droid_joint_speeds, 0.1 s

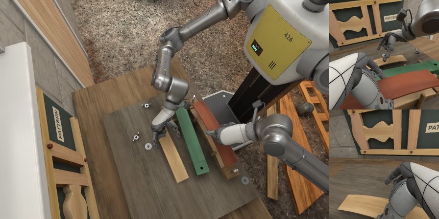R joints 55 22 -45 92 -143 60 -100, 639 145 114, -1 65 -76, 100 0 -1, 57, tips 10 1 134, 17 101 135, 6 47 80, -11 43 71. L joints 29 78 -28 139 -121 59 -102, 440 185 150, 0 -46 -89, -100 1 0, 33, tips 13 -16 134, 17 -83 136, 7 -49 68, -11 -47 60. Torso joints 687. Base. Camera 719 318 835, -16 -40 -90, -92 39 -1

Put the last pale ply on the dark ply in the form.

[0.04, -0.08, -0.06, -0.09, -0.06, 0.00, -0.02, 0.45, 0.000, 0.000, 0.000, 0.000, 0.000, 0.000, 0.000, 0.000, 0.000, 0.000, 0.000, 0.000, 0.00, 0.00, 0.00, 0.00, 0.00, 0.00, 0.00, 0.82, 0.000, 0.000, 0.000, 0.000, 0.000, 0.000, 0.000, 0.000, 0.000, 0.000, 0.000, 0.000, 0.000, 0.000, 0.000, 0.00]
